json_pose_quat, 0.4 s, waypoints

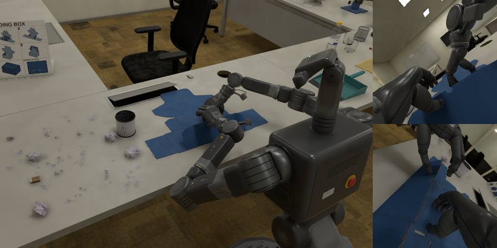R 613 -41 17, 1 0 -100, 8 100 0, 44, tips 15 18 124, 22 76 125, 4 77 125, -12 77 122, -28 79 109. L 556 44 92, 64 -2 -77, -77 3 -64, 39, tips 16 -18 125, 21 -73 125, 4 -72 125, -12 -73 122, -28 -75 109. Base. Camera -370 760 963, 66 -43 -61, -51 -86 6
{"right": {"position": [0.613, -0.041, 0.017], "rotation": [0.004, 0.041, 0.999, 0.000], "gripper": 0.044, "thumb": [0.015, 0.018, 0.124], "index": [0.022, 0.076, 0.125], "middle": [0.004, 0.077, 0.125], "ring": [-0.012, 0.077, 0.122], "little": [-0.028, 0.079, 0.109]}, "left": {"position": [0.556, 0.044, 0.092], "rotation": [0.237, -0.654, 0.676, -0.244], "gripper": 0.039, "thumb": [0.016, -0.018, 0.125], "index": [0.021, -0.073, 0.125], "middle": [0.004, -0.072, 0.125], "ring": [-0.012, -0.073, 0.122], "little": [-0.028, -0.075, 0.109]}, "base": [0.000, 0.000, 0.000]}

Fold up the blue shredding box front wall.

{"right": {"position": [0.610, -0.042, 0.004], "rotation": [0.003, 0.040, 0.999, -0.001], "gripper": 0.042, "thumb": [0.019, 0.021, 0.124], "index": [0.021, 0.076, 0.126], "middle": [0.004, 0.076, 0.125], "ring": [-0.012, 0.078, 0.122], "little": [-0.027, 0.079, 0.109]}, "left": {"rotation": [0.239, -0.653, 0.675, -0.246], "gripper": 0.037, "thumb": [0.013, -0.021, 0.125], "index": [0.021, -0.072, 0.125], "middle": [0.004, -0.073, 0.125]}}
